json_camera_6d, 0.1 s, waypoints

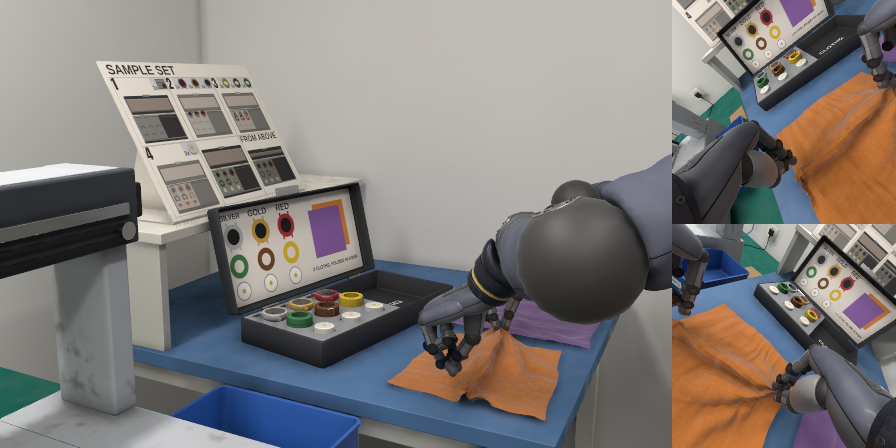R 262 156 1135, -2 99 14, -93 -7 36, 0, tips 14 37 126, 24 49 125, 7 51 126, -10 43 56, -22 42 51. L 162 194 961, 4 97 25, 79 12 -60, 0, tips 17 -53 119, 25 -49 125, 5 -45 121, -10 -44 54, -22 -43 49. Base. Camera 432, 0 -98 -20
{"right": {"position": [0.262, 0.156, 1.135], "rotation": [-0.363, 0.122, -0.924, -0.931, -0.073, 0.357], "gripper": 0.000, "thumb": [0.014, 0.037, 0.126], "index": [0.024, 0.049, 0.125], "middle": [0.007, 0.051, 0.126], "ring": [-0.010, 0.043, 0.056], "little": [-0.022, 0.042, 0.051]}, "left": {"position": [0.162, 0.194, 0.961], "rotation": [0.611, -0.226, 0.759, 0.791, 0.121, -0.600], "gripper": 0.000, "thumb": [0.017, -0.053, 0.119], "index": [0.025, -0.049, 0.125], "middle": [0.005, -0.045, 0.121], "ring": [-0.010, -0.044, 0.054], "little": [-0.022, -0.043, 0.049]}, "base": [0.000, 0.000, 0.000]}

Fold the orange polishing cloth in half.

{"right": {"position": [0.262, 0.156, 1.136], "rotation": [-0.372, 0.123, -0.920, -0.928, -0.076, 0.365], "gripper": 0.000, "thumb": [0.020, 0.077, 0.105], "index": [0.019, 0.033, 0.118], "middle": [0.004, 0.032, 0.114], "ring": [-0.010, 0.042, 0.056], "little": [-0.021, 0.041, 0.051]}, "left": {"position": [0.164, 0.195, 0.963], "rotation": [0.616, -0.223, 0.755, 0.786, 0.123, -0.605], "gripper": 0.034, "thumb": [0.012, -0.019, 0.122], "index": [0.028, -0.073, 0.128], "middle": [0.006, -0.075, 0.126], "ring": [-0.010, -0.040, 0.063], "little": [-0.022, -0.040, 0.057]}, "base": [0.000, 0.000, -0.001]}
